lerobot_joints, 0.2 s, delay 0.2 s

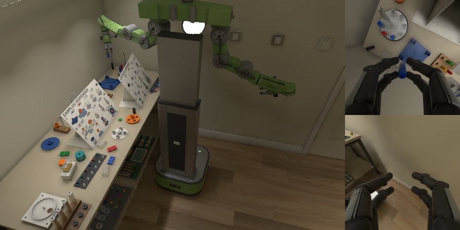R joints 88 8 50 20 106 -146 27, 266 -545 155, 67 51 -54, 60 -80 0, 40, tips 18 -28 147, 18 28 146, -18 28 146, -18 -28 147. L joints 70 43 43 15 44 -125 7, 289 751 276, 0 -1 -100, -84 -54 1, 14, tips 18 15 147, 18 -15 147, -18 -16 147, -18 16 147. Torso joints 826. Base. Camera -1344 -369 1150, 73 25 -64, 31 -95 -1
{"right_j1.pos": 88.4, "right_j2.pos": 8.1, "right_j3.pos": 50.4, "right_j4.pos": 19.6, "right_j5.pos": 106.0, "right_j6.pos": -145.6, "right_j7.pos": 27.1, "right_grip.pos": 32, "right_thumb_x.pos": 18.4, "right_thumb_y.pos": -28.1, "right_thumb_z.pos": 146.6, "right_index_x.pos": 18.4, "right_index_y.pos": 28.1, "right_index_z.pos": 146.5, "right_middle_x.pos": -18.4, "right_middle_y.pos": 28.1, "right_middle_z.pos": 146.2, "right_ring_x.pos": -18.4, "right_ring_y.pos": -28.0, "right_ring_z.pos": 146.6, "left_j1.pos": 69.7, "left_j2.pos": 42.6, "left_j3.pos": 43.0, "left_j4.pos": 14.6, "left_j5.pos": 44.2, "left_j6.pos": -125.2, "left_j7.pos": 6.9, "left_grip.pos": 11, "left_thumb_x.pos": 18.4, "left_thumb_y.pos": 15.1, "left_thumb_z.pos": 146.6, "left_index_x.pos": 18.4, "left_index_y.pos": -15.3, "left_index_z.pos": 146.5, "left_middle_x.pos": -18.4, "left_middle_y.pos": -15.7, "left_middle_z.pos": 146.8, "left_ring_x.pos": -18.4, "left_ring_y.pos": 15.7, "left_ring_z.pos": 146.8, "t1.pos": 825.8, "forward.pos": 0.0, "left.pos": 0.0, "turn_left.pos": 0.0}

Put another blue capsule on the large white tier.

{"right_j1.pos": 88.9, "right_j2.pos": 7.9, "right_j3.pos": 51.0, "right_j4.pos": 19.2, "right_j5.pos": 106.5, "right_j6.pos": -146.4, "right_j7.pos": 27.2, "right_grip.pos": 32, "right_thumb_x.pos": 18.4, "right_thumb_y.pos": -27.5, "right_thumb_z.pos": 146.9, "right_index_x.pos": 18.4, "right_index_y.pos": 28.6, "right_index_z.pos": 146.4, "right_middle_x.pos": -18.4, "right_middle_y.pos": 28.4, "right_middle_z.pos": 146.2, "right_ring_x.pos": -18.4, "right_ring_y.pos": -28.0, "right_ring_z.pos": 146.0, "left_j1.pos": 70.3, "left_j2.pos": 42.1, "left_j3.pos": 43.6, "left_j4.pos": 14.7, "left_j5.pos": 44.7, "left_j6.pos": -125.5, "left_j7.pos": 6.6, "left_grip.pos": 12, "left_thumb_x.pos": 18.4, "left_thumb_y.pos": 15.2, "left_thumb_z.pos": 146.3, "left_index_x.pos": 18.4, "left_index_y.pos": -15.7, "left_index_z.pos": 146.8, "left_middle_x.pos": -18.4, "left_middle_y.pos": -8.3, "left_middle_z.pos": 144.3, "left_ring_x.pos": -18.4, "left_ring_y.pos": 7.8, "left_ring_z.pos": 144.0, "t1.pos": 825.7, "forward.pos": 31.5, "left.pos": 1.9, "turn_left.pos": -3.7}
